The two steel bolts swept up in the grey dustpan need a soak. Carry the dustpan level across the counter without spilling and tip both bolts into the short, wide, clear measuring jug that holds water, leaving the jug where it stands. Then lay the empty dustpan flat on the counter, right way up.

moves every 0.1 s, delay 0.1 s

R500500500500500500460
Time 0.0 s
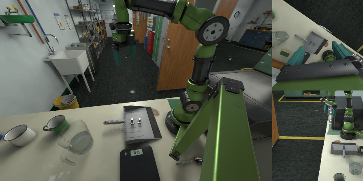C539 R488545366499600508561494579094e560509338

R499501499498497501460
R497503498496493503460
R495508496496485503500
R493512494498476501500
R490517492500466500470
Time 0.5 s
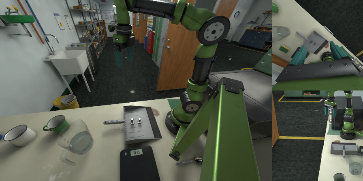C539 R486548364495600503542500591066e560508338

R488521490500459501500
R488524489500455502500
R488524488500454502500
R488525487499454503500
R489526486498454504500
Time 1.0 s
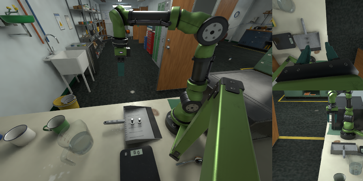C539 R480561358492600497463500593050e558509338

R490527485497454504500
R490527484496454504500
R491527484495455504500
R493528483494455504500
R494529483493454503500
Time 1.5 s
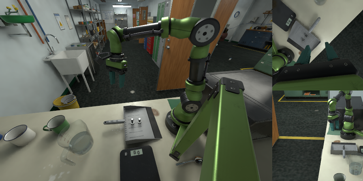C539 R475576350494598482406500535050e553510339

R495529482491454501500
R497529482490455500500
R499529482490455499500
R500530483490455497500
R501530485490455495500
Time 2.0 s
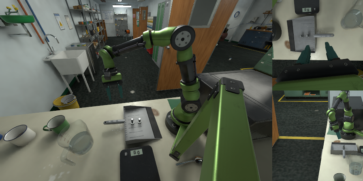C539 R474591340517593468412500453050e537516344

R503531486491455492500
R504531486492455490500
R505531488493456489500
R505531490494457488500
R505528492496460488500
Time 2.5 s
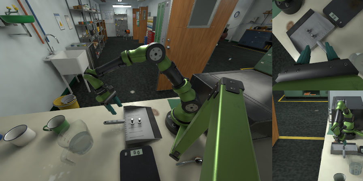C539 R476608334555582486474501403050e516532345

R504524493498465488500
R503518496500474491500
R502512498500483494500
R501506499500491497500
hold
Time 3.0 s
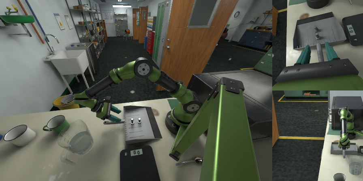C539 R477617332568573511516500401050e507541339

hold
hold
R500504500
R501510500500499500500
R502519500
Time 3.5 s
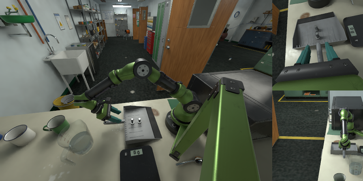C539 R477618332567573512517500401050e507542339

R502527499
R501529499
R500526499
R499520500
R499514500
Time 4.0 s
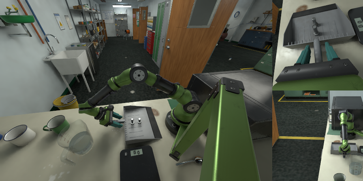C539 R478632331568573512518500402050e503548339

R500507500
hold
hold
R500500500500499500460
R500500500500499500460
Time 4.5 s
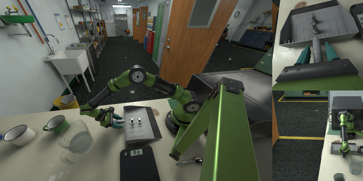C539 R478633331567573512518500402050e503549339

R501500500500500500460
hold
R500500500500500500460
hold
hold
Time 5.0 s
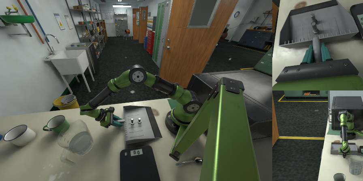C539 R478633331567573512518500402026e503549339

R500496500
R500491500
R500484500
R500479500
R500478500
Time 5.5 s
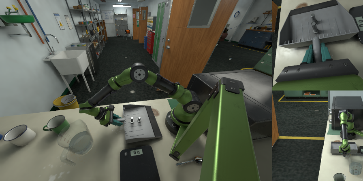C539 R478628331566574512518500402027e505545339

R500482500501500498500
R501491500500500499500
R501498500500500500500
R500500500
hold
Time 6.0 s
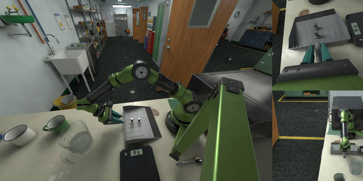C539 R478623331567573512518500402026e506543338

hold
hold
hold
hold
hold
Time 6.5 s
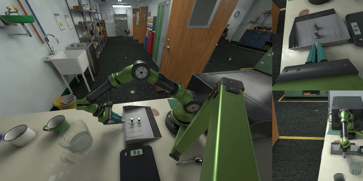C539 R478623331567573513518500402000e506544338

R500500500500500500540
R500500500500500500540
R500500500500500500540
R500500500500500500540
R500500500500500500534
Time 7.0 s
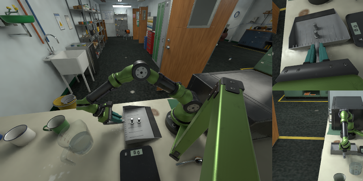C539 R478623331567573513518500402030e506544338

hold
hold
hold
hold
R499504500
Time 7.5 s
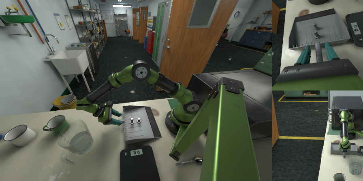C539 R478623331567573513518500402050e506544338

R499510501
R499517501
R499521500
R499520500
R500515500
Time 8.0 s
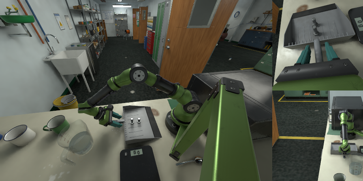C539 R477631331567573513518500402050e503548339

R500508500
R500503500
hold
R500500500500499500460
R500500500500500500460
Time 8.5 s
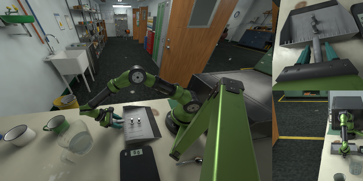C539 R477634332567573513518500402050e503549339

R500500500500500499460
R500500500
R500500500500500500462
hold
hold
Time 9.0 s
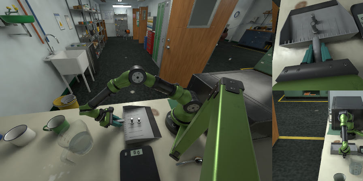C539 R477633331567573513518500402026e503549339

R500497500
R500492500
R500485500
R501479500
R501478500
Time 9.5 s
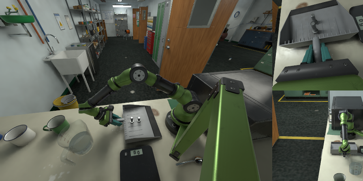C539 R477628332566574512518500402026e505546339

R501480499
R500488500
R500495500
hold
R501499500500500497500
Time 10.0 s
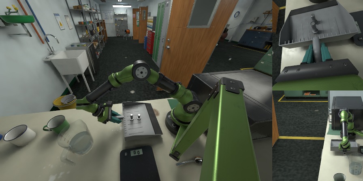C539 R477623331566574512518500402026e506543338

hold
hold
hold
hold
R501499500501500498500
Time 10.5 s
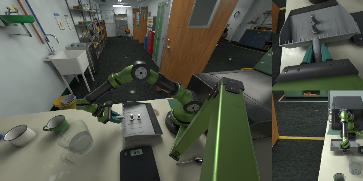C539 R477623331567573512518500402026e506544338

hold
hold
R501498501500501499500
R500497502500503498500
R499494503500505498500
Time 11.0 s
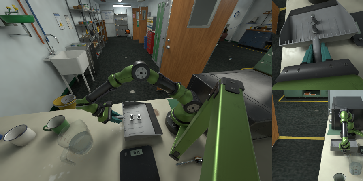C539 R477623332567573511516500401026e506544338

R498492504500507498500
R497489505501510499500
R496487507501513499500
R495485509500515499500
R495483511500517499500
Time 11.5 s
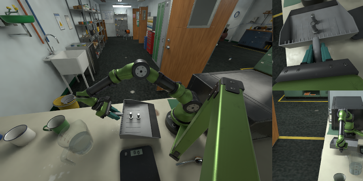C539 R475617335568573497496500400026e506543342

R495481511500518498500
R494481511500518498500
R494482511500518499500
R494482511500518499500
R494481511500518499500
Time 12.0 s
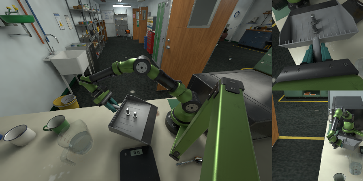C539 R471607341563573475462500407026e509542349

R494482511500518498500
R493483511499518499500
R493484511499518499500
R493484512500518499500
R493485511500518498500
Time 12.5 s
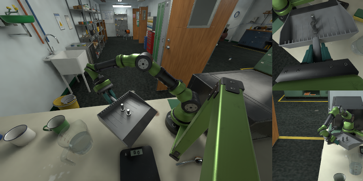C539 R467599347551573455433501426026e512540355

R492486511499518499500
R491488511499518499500
R491489512499518499500
R491489511499518499500e508495509
R491491511499518499500
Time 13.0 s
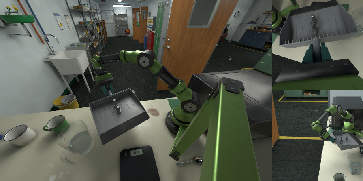C539 R462592354532574441412501453026e515538359

R490492510499518499500
R490494511499518499500
R490494510499518500500
R489496510499518500500
R488497510499518500500
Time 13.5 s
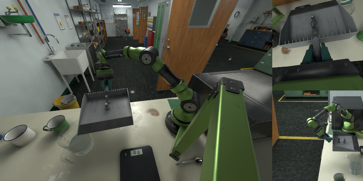C539 R456590359510574434401501486026e517536360

R489499510498518500500
R489499510498517500500
R490500509499515500500
R491501507499513500500
R493501505499511500500
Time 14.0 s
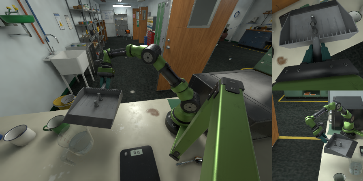C539 R450590364489574434402501517026e519533359

R495500504499509500500
R496500502498505500500
R498500501498503500500
R499499501498501501500
R500499500498500502500
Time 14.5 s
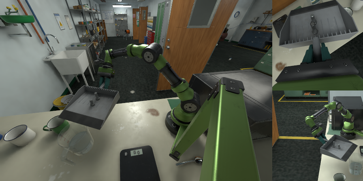C539 R448591366483574435404501527026e520532358

hold
R500499500498500501500
R500497500
R500494499501501500500
R499490498504501499500
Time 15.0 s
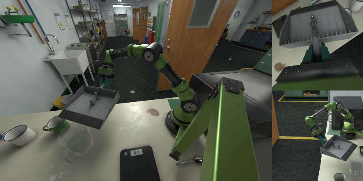C539 R448590366482574436404500528026e520532358

R499485496507500498500
R499482495509499497500
R498482494509499498500
R498485495508500498500
R499488496506501498500
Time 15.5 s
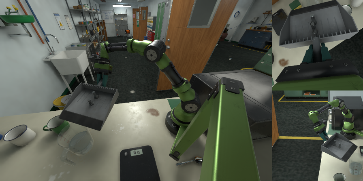C539 R447582363486586450404500527026e522528352

R499490495504500499500
R499492496502500500500
R499493497502500499500
R499493498502500499500
R499493497
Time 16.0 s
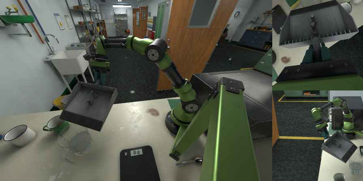C539 R447579362488590458404500527026e522527349

R500494498501500500500
R500494498501500500500
R499495498501500500500
R499495498501500500500
R499495498
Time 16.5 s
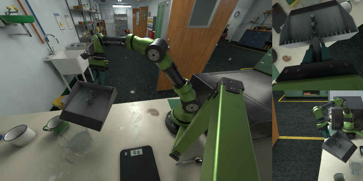C539 R446576361489592461404500527026e522527347

R500495498500500500500
R500495497500500500500
R500495498500500500500
R499495498500500500500
R499496499
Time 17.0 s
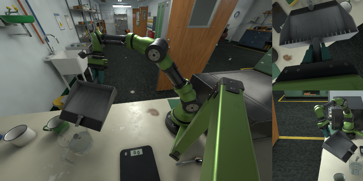C539 R446574360489593464404500528026e522526346

R499497498501500500500
R500497499501500499500
R500497498501500499500
R500497499
R499497499501500500500
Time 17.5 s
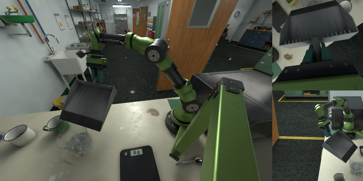C539 R446573359491594466404500527026e522527345

R500497499
R500499499500500500500
R500499500
hold
hold
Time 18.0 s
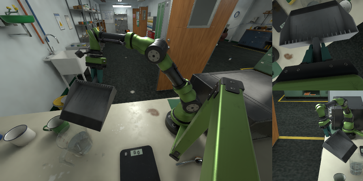C539 R446572359491594468404500528026e522527345

hold
hold
hold
R499499499
hold
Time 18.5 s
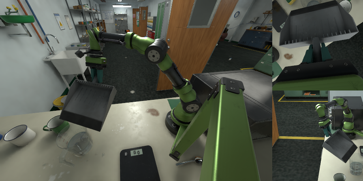C539 R446572359491594468404500528026e521527345

hold
hold
R503498501498500501500
R507497502497501501500
R513495505494503502500
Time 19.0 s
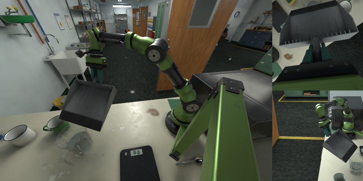C539 R447572359490594466404500528026e523526345

R519496507491504503500
R526501510489506504500
R531509512488507504500
R533521513489508504500
R533531513490508504500
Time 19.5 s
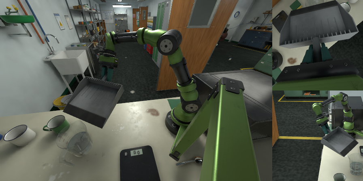C539 R461576364479585452408499539026e536518347

R530539509492508503500
R527543505494508502500
R525545500495508502500
R525544496496509502500
R524545492496509502500
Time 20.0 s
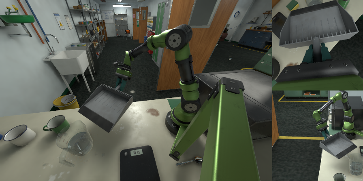C539 R475599366466578448416500554026e542515348

R523544488496508502500
R521544485496508502500
R520542482496508502500
R516539484497506502500
R512534487498504502500e483510507
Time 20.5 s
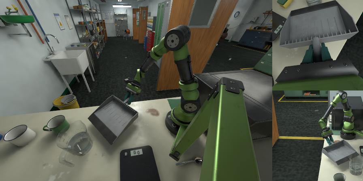C539 R486622359456574449425500566026e539517351

R506528492498502501500
R502522497
R500515500
R500510500
R500505500
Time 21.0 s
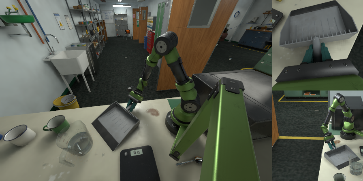C539 R488633357454573449426500567026e531522354

hold
hold
R500500500499500500500
hold
hold
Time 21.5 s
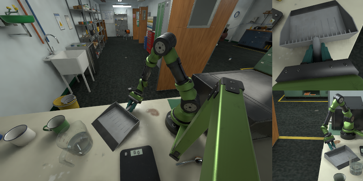C539 R488633357454572449426500567026e531522355

hold
hold
hold
hold
hold
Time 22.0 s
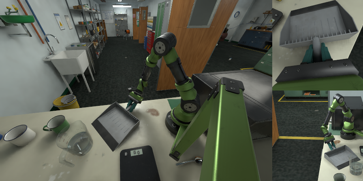C539 R488633357454573449426500567026e531522355

R500500500500500500522
hold
hold
hold
hold
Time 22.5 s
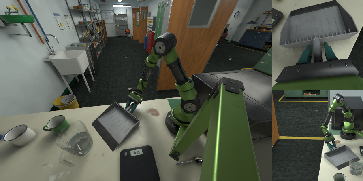C539 R488633357454573449426500567048e531522355

hold
R500499500
R500496500
R501490501501501500500
R502480503
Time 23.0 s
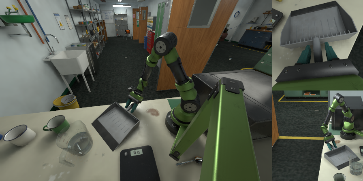C539 R488631357454573450426500567048e533521354

R504471505
R508463509
R512460512
R513465514
R512472513
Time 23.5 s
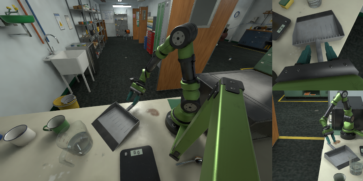C539 R493613362454573450426499568048e548513348

R509481510
R506489506
hold
hold
R500500500
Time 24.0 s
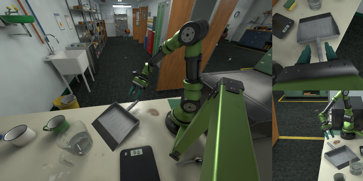C539 R495608365454573450426499567048e552511347

hold
hold
hold
hold
hold
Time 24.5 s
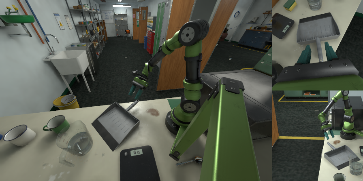C539 R495607365454573450426499567048e552511347

hold
hold
hold
hold
hold
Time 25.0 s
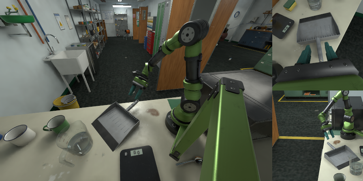C539 R495608365454573450426499567048e552511347

hold
hold
hold
hold
hold
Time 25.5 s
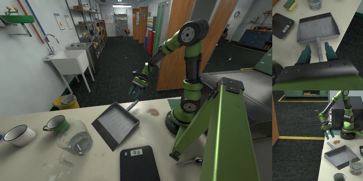C539 R495608365454573450426499567048e552511347

done
